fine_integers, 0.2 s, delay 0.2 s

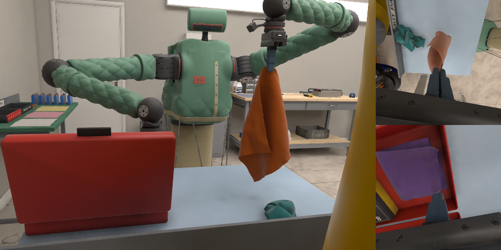R 735 -359 131, 14 0 -99, 1 100 1, 0. L 709 54 488, -1 1 -100, -99 16 1, 2. Base. Camera 1623 -450 504, -95 23 -22, 22 97 4
73531,-35914,13118,207,29984,84,0,70872,5416,48821,20331,-23946,-146,199,0,0,0

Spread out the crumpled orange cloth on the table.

73549,-35931,13102,206,29983,84,0,69353,474,48862,21021,-23265,-109,18,2,1,3
